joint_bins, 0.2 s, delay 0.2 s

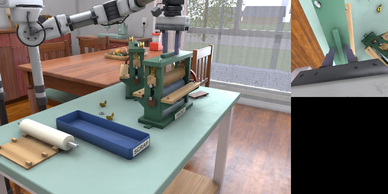R joints -38 103 79 75 -100 -104 68, 826 -5 1096, 0 0 -100, -96 30 0, 35. Torso joints 660. Base. Camera 965 -887 1229, -24 91 -33, 97 26 1

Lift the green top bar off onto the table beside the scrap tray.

128 128 128 128 128 128 128 1 128 128 128 128
